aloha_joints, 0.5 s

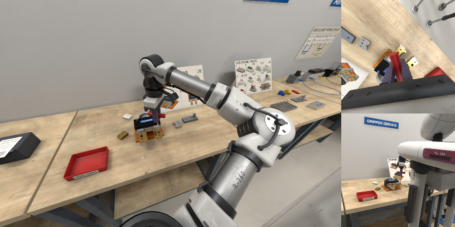R joints 77 107 -68 111 -66 104 -11, 634 -129 1053, 0 0 -100, -77 64 0, 17. Torso joints 580. Base. Camera 250 -34 1384, 73 -31 -61, -39 -92 0
[1.350, 1.863, -1.179, 1.935, -1.151, 1.811, -0.187, 0.15, 0.580, 0.000, 0.000, 0.000]

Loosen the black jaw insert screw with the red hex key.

[1.349, 1.863, -1.182, 1.935, -1.152, 1.810, -1.197, 0.00, 0.579, 0.000, 0.000, 0.000]
